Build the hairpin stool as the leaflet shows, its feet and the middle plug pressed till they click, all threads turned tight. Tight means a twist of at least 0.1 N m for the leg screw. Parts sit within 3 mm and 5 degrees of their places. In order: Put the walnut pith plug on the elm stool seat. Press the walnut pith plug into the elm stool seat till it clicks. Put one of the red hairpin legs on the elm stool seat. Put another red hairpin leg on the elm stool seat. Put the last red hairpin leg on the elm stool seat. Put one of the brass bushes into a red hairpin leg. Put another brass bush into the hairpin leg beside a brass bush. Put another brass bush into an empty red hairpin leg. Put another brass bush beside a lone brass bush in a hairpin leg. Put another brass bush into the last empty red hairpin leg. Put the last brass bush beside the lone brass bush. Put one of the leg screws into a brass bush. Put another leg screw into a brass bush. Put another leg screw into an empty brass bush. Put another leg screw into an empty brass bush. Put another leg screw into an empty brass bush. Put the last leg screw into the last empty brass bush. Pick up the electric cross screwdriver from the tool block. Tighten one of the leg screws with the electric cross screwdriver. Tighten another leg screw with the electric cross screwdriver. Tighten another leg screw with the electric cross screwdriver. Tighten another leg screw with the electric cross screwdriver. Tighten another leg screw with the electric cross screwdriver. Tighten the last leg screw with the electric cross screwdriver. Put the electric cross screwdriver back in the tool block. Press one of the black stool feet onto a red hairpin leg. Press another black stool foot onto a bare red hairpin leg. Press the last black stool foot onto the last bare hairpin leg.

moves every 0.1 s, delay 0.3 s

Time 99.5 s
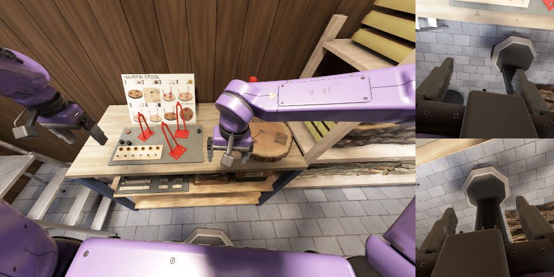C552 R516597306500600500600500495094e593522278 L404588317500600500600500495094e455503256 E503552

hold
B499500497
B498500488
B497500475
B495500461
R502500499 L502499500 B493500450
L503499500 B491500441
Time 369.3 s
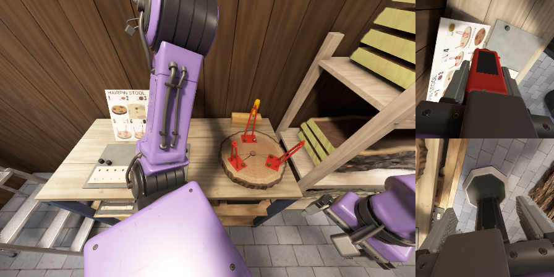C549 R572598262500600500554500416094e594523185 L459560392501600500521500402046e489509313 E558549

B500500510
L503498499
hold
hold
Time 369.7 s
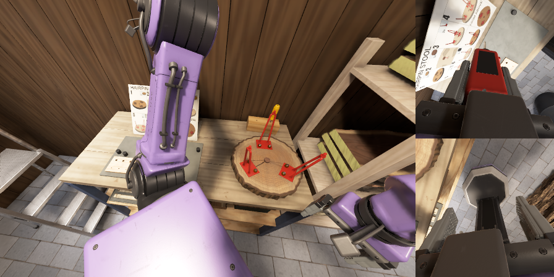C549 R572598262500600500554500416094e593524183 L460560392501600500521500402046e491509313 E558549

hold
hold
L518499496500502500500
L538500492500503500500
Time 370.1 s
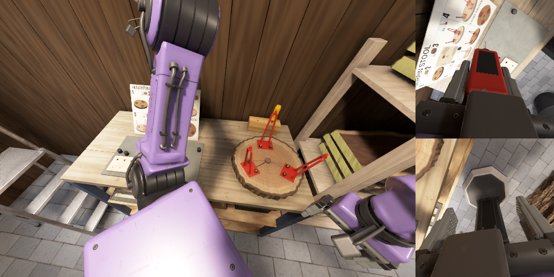C549 R572598262500600500554500416094e593524183 L460560392500600500521500402046e491509314 E558549

L561502487500505500500
L573506484500506500500e533504476
L578510483500507500500e535507475
L578515484500507500500e534509477
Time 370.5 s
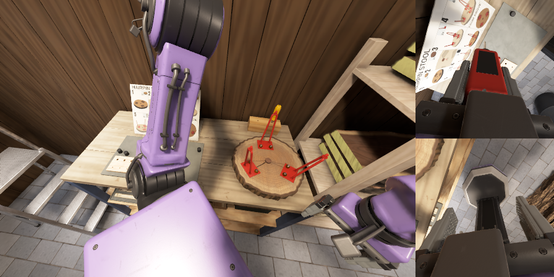C549 R572598262500600500554500416094e593524182 L468561390500600500518500402046e497508309 E558549

L577518485500508500500e530510479
L576520485499507500500e527512482
L576522484499507500500e526513484
L577523484500507499500e522513487
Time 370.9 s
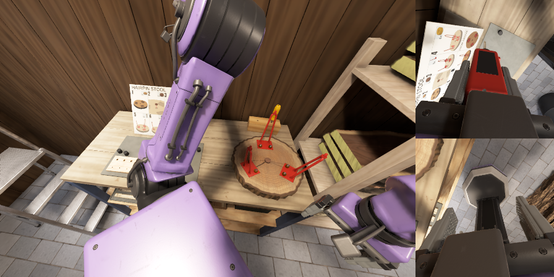C549 R572598262500600500554500416094e592523183 L491564386500600501511501401046e505510303 E558549

L577525484500507499500e513507491
L576526484500507499500e502502499
L575526485500507499500e499500506
L574527485500507499500e503505511
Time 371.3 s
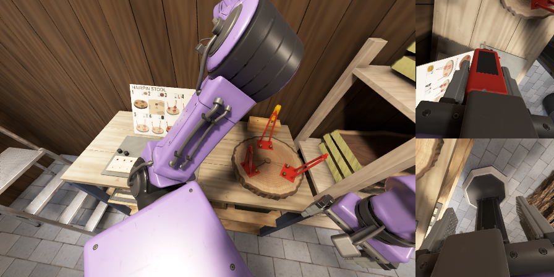C549 R572598262500600500554500416094e593524183 L519572381499600500503500400046e515515297 E558549

L574528485500507499500e508510516
L574530485500507499500e515517517
L574531486500507499500
L572533486500506499500
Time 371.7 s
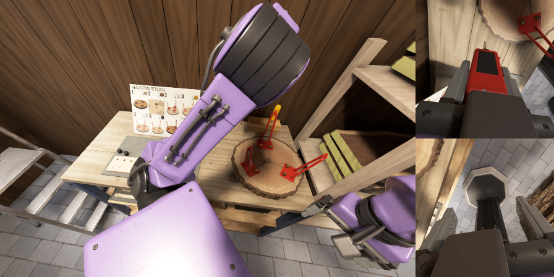C549 R572598262500600500554500416094e593524183 L545582376500600500494500400046e517516298 E558549

L566535487500506499500
L557534489500505499500
L541531492500504499500
L524527496
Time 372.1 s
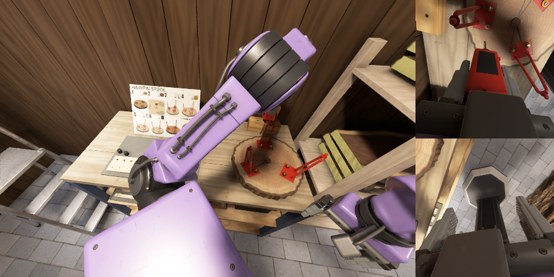C549 R572598262500600500554500416094e592524183 L574595371499600500485500401046e526528305 E558549

L510517498
hold
hold
hold
